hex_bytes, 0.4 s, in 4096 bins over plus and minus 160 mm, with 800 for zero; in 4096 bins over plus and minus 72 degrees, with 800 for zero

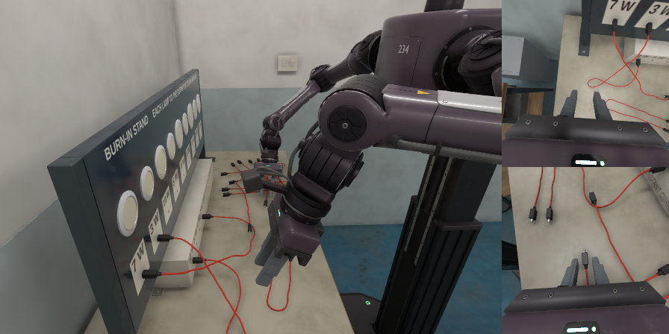R 56 555 911, -10 84 -53, -98 0 18, 26. L 19 338 325, -41 91 -1, -3 0 100, 30. Base. Camera 596, 0 43 90, 100 1 0

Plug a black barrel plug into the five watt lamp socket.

7B68099018108017F1C38800800800800800800BA3800800800
